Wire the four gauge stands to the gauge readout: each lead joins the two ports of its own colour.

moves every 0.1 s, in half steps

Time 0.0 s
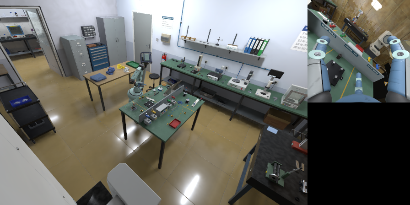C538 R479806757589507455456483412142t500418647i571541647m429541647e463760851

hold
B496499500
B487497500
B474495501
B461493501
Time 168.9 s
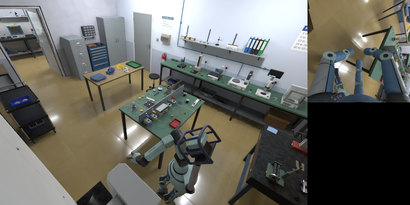C538 R467814436459570558551464578029t500478646i520512647m481511647e566725426

B572503417
B571503418
B569503421
B567503424
B562504429
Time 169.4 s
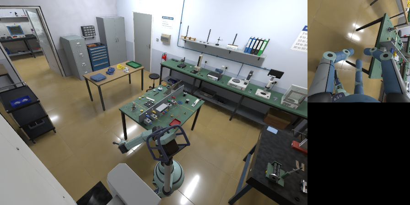C538 R436815472478570568572464560029t500478646i520512647m481511647e527725433

B559504432
B557503434
B554503438
B549503444
B544503450
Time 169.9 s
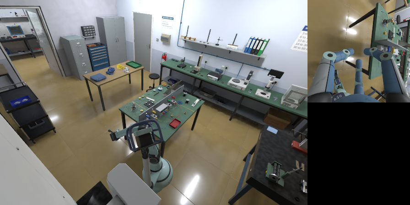C538 R421815502493570571583464544029t500478646i520512647m481511647e499725446

B540503454
B535503460
B530503466
B524503473
B519502478
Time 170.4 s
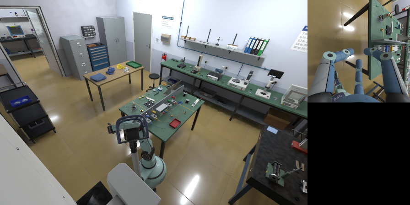C538 R415815525504570571588464530029t500478646i520512647m481511647e484725457

B513501484
B507501491
hold
hold
hold
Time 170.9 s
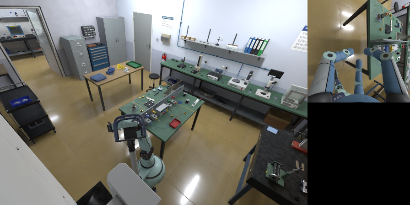C538 R415815528506570571589464528029t500478646i520512647m481511647e481725460

hold
hold
hold
hold
hold
B502500500
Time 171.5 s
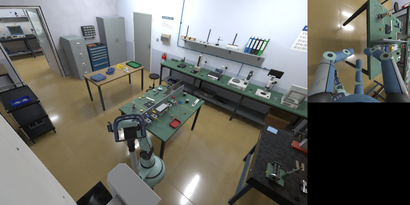C538 R415815528506570571589464528029t500478646i520512647m481511647e481725460

B505500500
B510499500
B516499500
B521499499
B525499499
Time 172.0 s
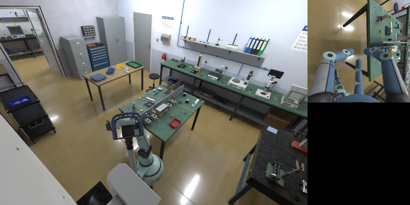C538 R409814534506570571589464528029t500478646i520512647m481511647e477725464

B530499499
B535498500
B538498500
B542498499
B546498499
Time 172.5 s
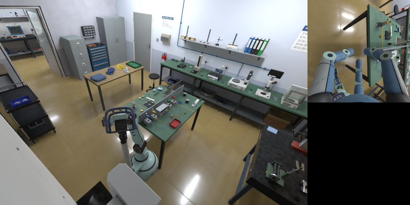C538 R394814548506570571589464528029t500478646i520512647m481511647e462725477

B552497499
B555497499
B559497499
B561497499
B564496499
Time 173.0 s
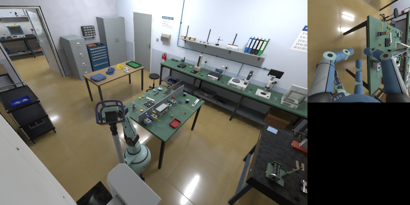C538 R371814569506570571589464528029t500478646i520512647m481511647e440725498

B567496499
B568497498
B569497498
B572496499
B573496499
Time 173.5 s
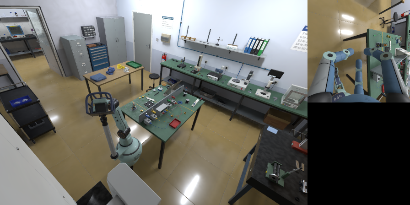C538 R344814595506570571589464527029t500478646i520512647m481511647e413725523

B575496499
B575496498
B574496498
B575496498
B574496499
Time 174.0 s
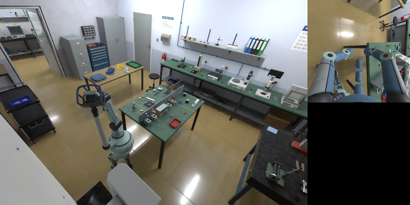C538 R317815621507570571590464527029t500478646i520512647m481511647e383725551

B574496499
B574497499
B572497499
B570496499
B567496498
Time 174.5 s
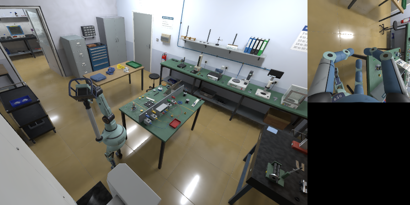C538 R286815651507570571590464526029t500478646i520512647m481511647e354725578

B565497498
B563497499
B560497499
B557497499
B554497499
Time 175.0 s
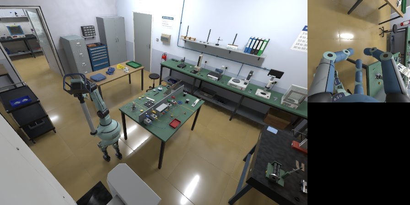C538 R263815674507570571590464526029t500478646i520512647m481511647e330725601

B550497499
B545498499
B542498499
B538498499
B533498500
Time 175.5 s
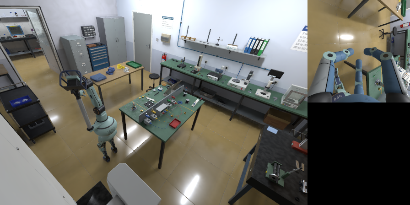C538 R246815690508570571590464526029t500478646i520512647m481511647e312725618

B528499500
B523499500
B519499499
B515499499
B509500500
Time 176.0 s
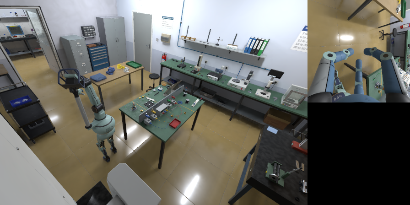C538 R239815698508570571590464525029t500478646i520512647m481511647e303725627

B504500500
hold
hold
hold
hold
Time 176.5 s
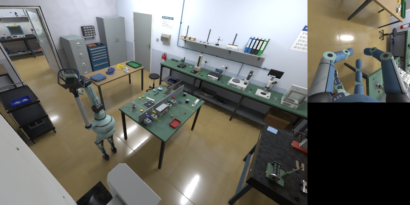C538 R238815698508570571590464525029t500478646i520512647m481511647e303725627

hold
hold
hold
B501500498
B502501494
B504503488
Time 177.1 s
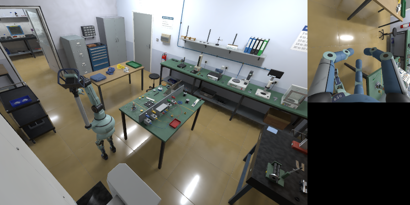C538 R239815699509570571590464524029t500478646i520512647m481511647e302725628

B506505482
B508506477
B510506472
B512507466
B514509462
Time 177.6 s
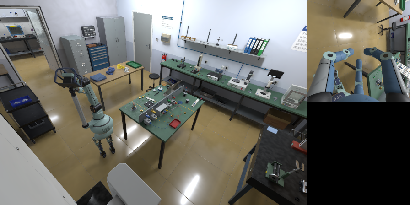C538 R241814707515570570592464516029t500478646i520512647m481511647e298725630

B516510457
B518511452
B519512447
B520512443
B522513439
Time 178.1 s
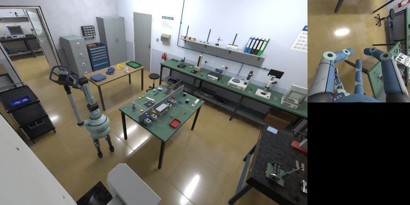C538 R249814725529570565593464497029t500478646i520512647m481511647e290725637

B524514435
B525515432
B526516428
B528516425
B528516424
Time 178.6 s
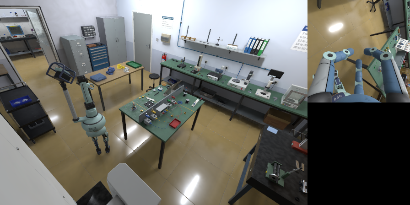C538 R262814743543570556590464475029t500478646i520512647m481511647e281725649

B529517421
B530517419
B531517417
B530517417
B531518414
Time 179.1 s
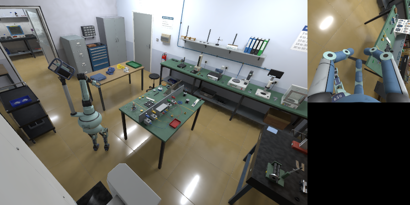C538 R286815761558570540578464449029t500478646i520512647m481511647e275725666

B532519413
B532519414
B532518415
B532518413
B531518414
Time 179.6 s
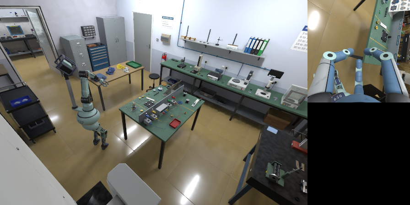C538 R318815771569570517555464424029t500478646i520512647m481511647e274725684

B531517417
B531517418
B530517419
B529517419
B528516423
